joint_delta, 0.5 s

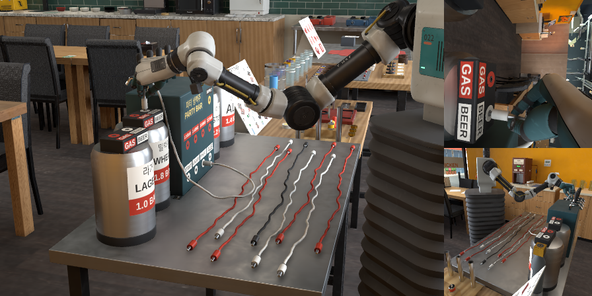R joints 42 20 80 -21 -71 -19, 602 -517 312, 1 -74 -67, 99 -7 10, 0, tips 15 37 125, 16 54 126, 7 44 72, -10 40 64, -21 39 58. Torso joints 360. Base. Camera 1061 944 630, -41 -86 -30, -90 43 0

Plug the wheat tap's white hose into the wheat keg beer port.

R482501497499515513501t502521493i504481492m500500494r500500494l501501496 B500500500
